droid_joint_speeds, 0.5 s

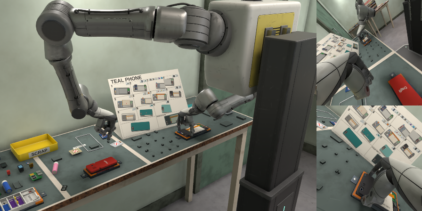R joints 20 36 -83 117 -15 -84 95, 403 -98 27, 1 0 -100, 100 -5 1, 45, tips 12 8 134, 16 91 136, 7 47 78, -11 43 69. L joints 78 66 -139 102 13 22 32, 468 302 97, 0 -1 -100, 3 100 -1, 0, tips 22 -48 87, 19 -51 134, 7 -47 80, -11 -44 71. Torso joints 898. Base. Camera -518 901 697, 69 -62 -37, -66 -75 2

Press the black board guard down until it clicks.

[0.00, 0.00, 0.00, 0.01, 0.00, -0.01, 0.00, 0.52, 0.002, -0.007, 0.000, -0.002, 0.011, 0.000, 0.000, 0.000, 0.002, 0.000, 0.000, 0.002, 0.00, 0.00, 0.00, 0.00, 0.00, 0.00, 0.00, 1.00, 0.000, 0.000, 0.000, 0.000, 0.000, 0.000, 0.000, 0.000, 0.000, 0.000, 0.000, 0.000, 0.000, 0.000, 0.000, 0.000]
